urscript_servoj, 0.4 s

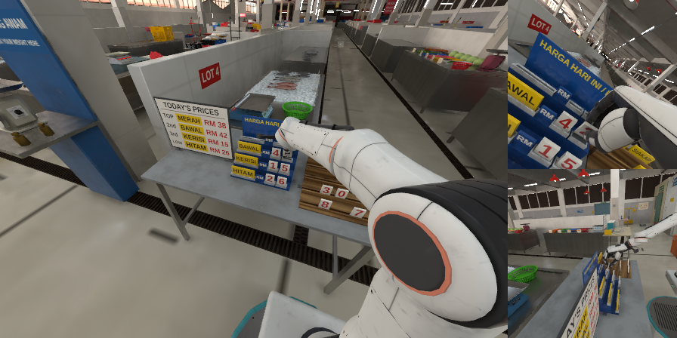R joints -28 9 103 -63 31 61, 696 258 169, 31 0 -95, 95 2 31, 3, tips 21 55 177, 34 79 178, 9 80 178, -15 60 80, -31 59 72. Torso joints 351. Base. Head 20 42. Camera 20 186 637, 70 26 -67, 34 -94 0
servoj([-0.4945, 0.1567, 1.8013, -1.1067, 0.5490, 1.0562])
rq_move(249)
set_thumb([0.021, 0.055, 0.177])
set_index([0.034, 0.079, 0.178])
set_middle([0.009, 0.080, 0.178])
set_ring([-0.015, 0.060, 0.080])
set_little([-0.031, 0.059, 0.072])
set_torso([0.351])
set_base([0.000, 0.000, 0.0000])
set_head([0.3502, 0.7270])

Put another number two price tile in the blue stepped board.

servoj([-0.4920, 0.1575, 1.8061, -1.1155, 0.5381, 1.0725])
rq_move(255)
set_thumb([0.022, 0.068, 0.173])
set_index([0.032, 0.072, 0.176])
set_middle([0.008, 0.075, 0.175])
set_ring([-0.015, 0.061, 0.079])
set_little([-0.030, 0.059, 0.072])
set_head([0.3473, 0.7270])
